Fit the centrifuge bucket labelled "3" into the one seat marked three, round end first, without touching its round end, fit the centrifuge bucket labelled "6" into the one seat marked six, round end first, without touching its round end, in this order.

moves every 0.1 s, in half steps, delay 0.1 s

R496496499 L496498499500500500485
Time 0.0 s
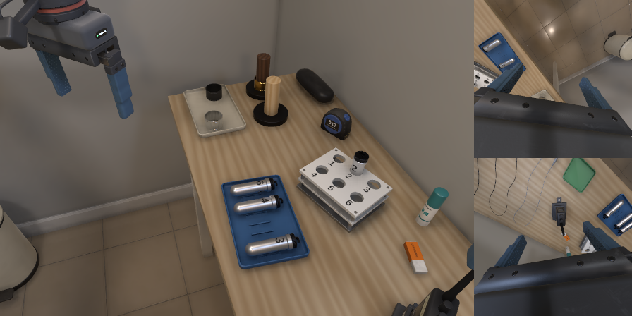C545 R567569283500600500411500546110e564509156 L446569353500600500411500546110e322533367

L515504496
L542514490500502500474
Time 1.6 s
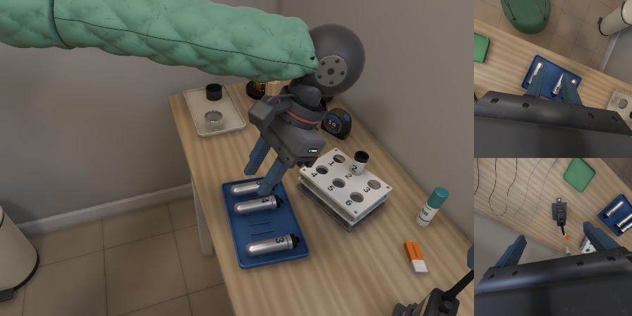C545 R567569283500600500411500546110e564508156 L512605339456589486463496593034e407537358

L562570487488528514500e621536442
L554576487490526513500e605566456
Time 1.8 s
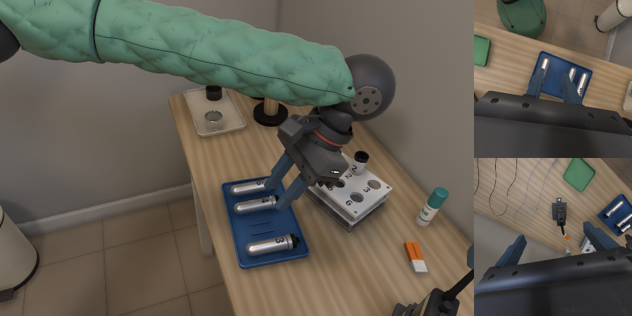C545 R567569283500600500411500546110e564508156 L519613338449585487473499596034e419539352

L538576491495518509500e579574471
L521568495497510504500e553562481
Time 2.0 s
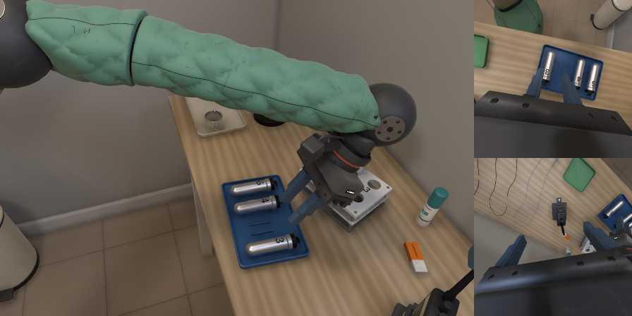C545 R568569283500600500411500546110e564508156 L522619337447584488478500598034e427546349

L506546499
hold
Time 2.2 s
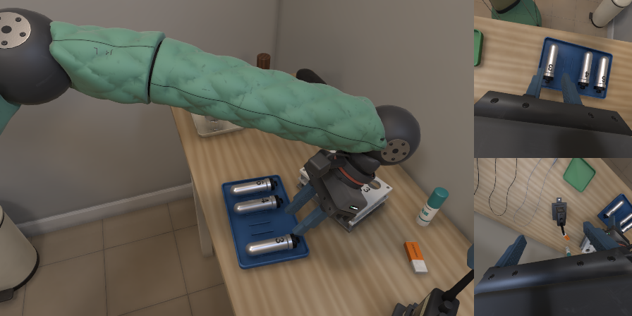C545 R567569283500600500411500546110e564508156 L524625337446583488480500598034e429549348

L496500497
R496496497
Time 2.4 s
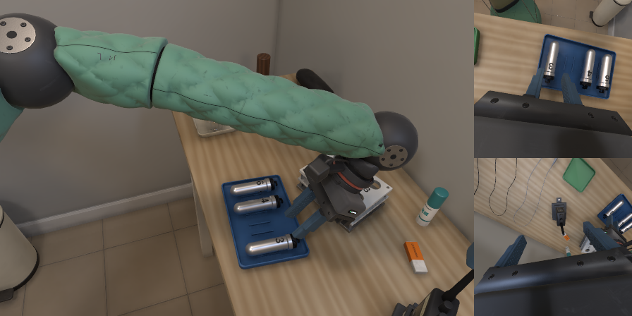C545 R567569283500600500411500546110e564508156 L523626337446584489480500598034e429550348

hold
L498498500
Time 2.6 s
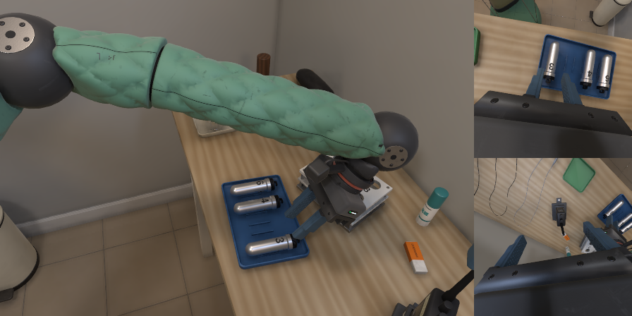C545 R567569283500600500411500546110e564508156 L523626337446584489480500598034e429550348

hold
L494496499
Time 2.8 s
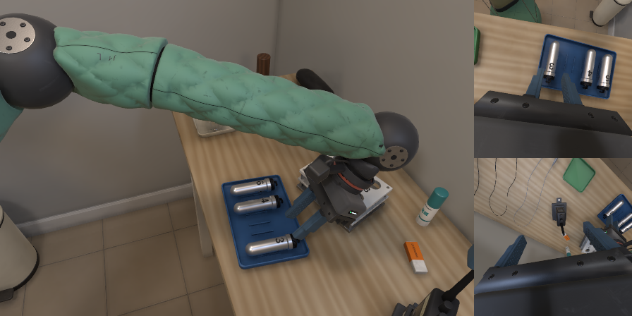C545 R567569283500600500411500546110e564508156 L524626337446584489479500598034e429550348

R496496497 L494494499
hold
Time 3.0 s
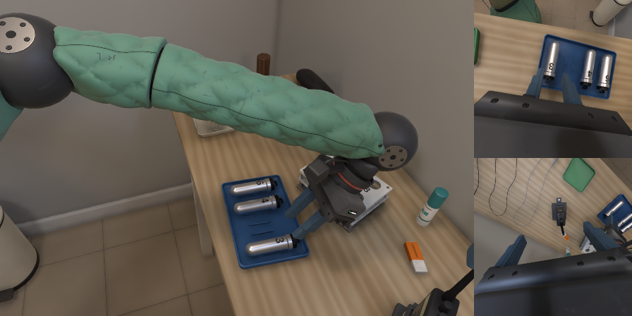C545 R567569283500600500411500546110e564508156 L523626337446584489479500598034e428550349

hold
hold
L491510495
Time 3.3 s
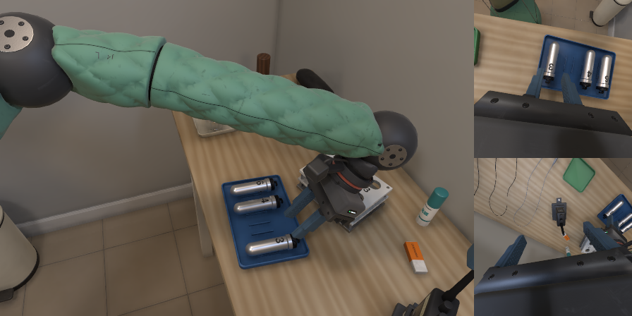C545 R567569283500600500411500546110e564508156 L523625337446584489479500598034e428550349

L485524492
L487534492
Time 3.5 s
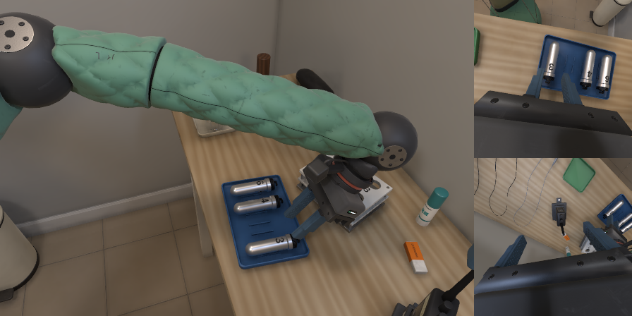C545 R567569283500600500411500546110e564508156 L522627337446584489479500598034e428551350

R496496499 L493538495
L496536497e521530493
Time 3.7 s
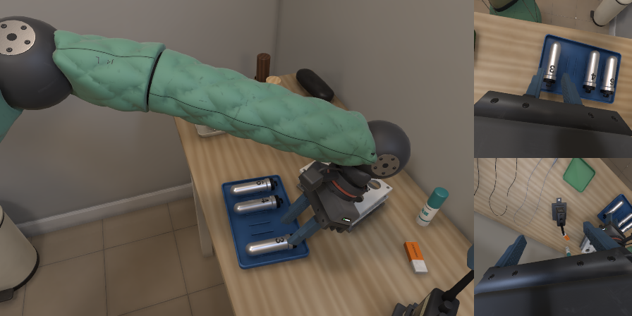C545 R567569283500600500411500546110e564508156 L521632336446584489479500598034e428553350

L496532497
L496524499
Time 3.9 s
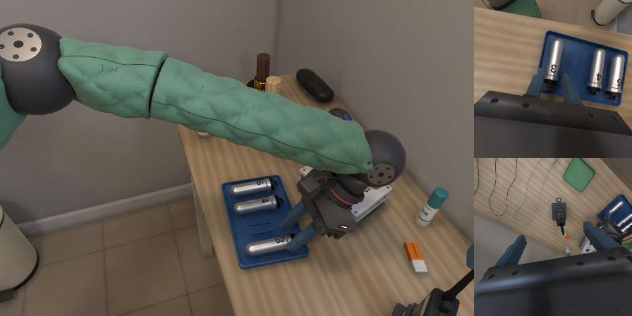C545 R567569283500600500411500546110e564508156 L521635336446584489479500598034e428554350

L496518499
hold
